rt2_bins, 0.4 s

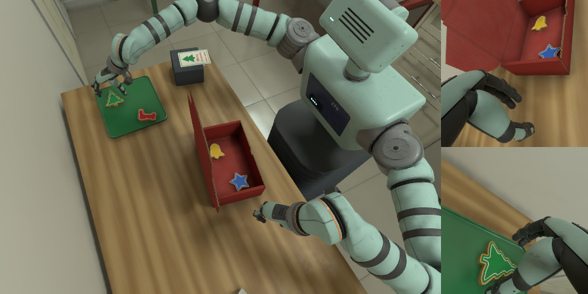R 726 -403 54, 0 0 -100, 92 -39 0, 74, tips 13 -4 105, 18 82 105, 3 82 105. L 471 227 129, -10 13 -99, -62 76 17, 32, tips 13 -16 104, 18 -62 106, 4 -61 106. Base. Camera 680 285 759, -25 -41 -87, -89 44 5

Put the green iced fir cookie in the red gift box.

0 128 128 115 128 128 126 21 128 128 128 128 128 128 128 128 128 128 128 128 128 128 128 152 128 128 128 128 128 128 128 128 128 128 128 128
